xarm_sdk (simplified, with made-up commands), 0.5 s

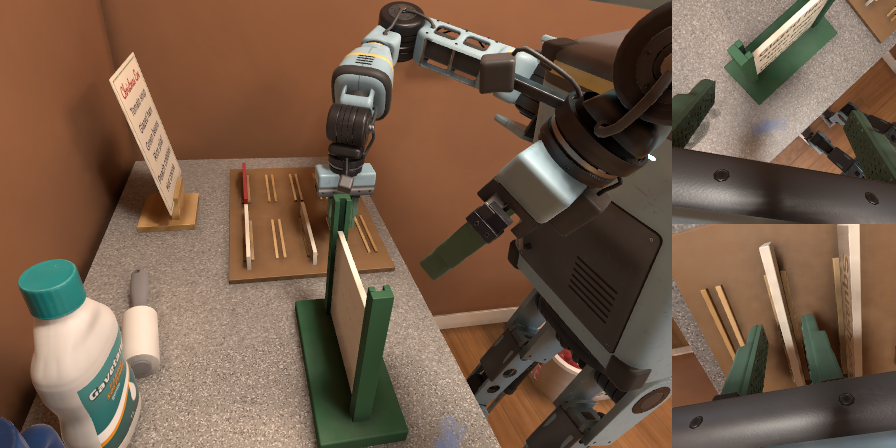R 410 -243 73, -1 0 -100, 100 -1 -1, 30. L 394 166 325, 27 -39 -88, -82 -58 1, 110. Base. Camera 604 456 550, -21 -80 -56, -98 21 7
right.set_servo_cartesian([410.1, -242.8, 72.6, -179.6, 0.0, 89.6])
right.set_gripper_position(229)
left.set_servo_cartesian([394.1, 165.9, 324.7, 179.5, -28.0, -54.5])
left.set_gripper_position(850)
base.move(0.0, 0.0, 0.0)

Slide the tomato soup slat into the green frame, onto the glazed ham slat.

right.set_servo_cartesian([410.0, -243.5, 42.7, -179.6, 0.0, 89.6])
left.set_servo_cartesian([394.1, 165.7, 324.8, 179.5, -28.0, -54.4])
